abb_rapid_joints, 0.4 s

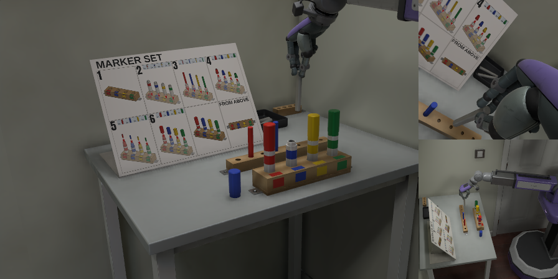R joints 11 93 148 7 -57 -12, 776 -112 223, -1 1 -100, 100 -3 -1, 5, tips 16 36 122, 24 55 121, 6 57 124, -8 30 70, -17 31 63. Torso joints 651. Base. Camera -84 504 425, 87 -38 -33, -41 -91 -5
MoveAbsJ [11.5,93.0,147.7,7.2,-56.9,-11.5], vmax, fine, tool0;
g_MoveTo 5.0;
Set_thumb [15.7,35.8,122.1];
Set_index [23.8,54.7,120.8];
Set_middle [6.0,56.8,124.0];
Set_ring [-8.2,29.9,70.5];
Set_little [-17.1,31.2,62.6];
Set_torso [651.4];
Set_base [0.0,0.0,0.0];

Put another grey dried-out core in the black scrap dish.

MoveAbsJ [15.3,92.4,197.6,4.9,-55.5,-7.6], vmax, fine, tool0;
g_MoveTo 0.0;
Set_thumb [15.4,41.0,120.2];
Set_index [23.4,53.2,120.3];
Set_middle [6.3,52.9,122.0];
Set_ring [-8.4,29.9,69.0];
Set_little [-16.6,31.4,63.7];
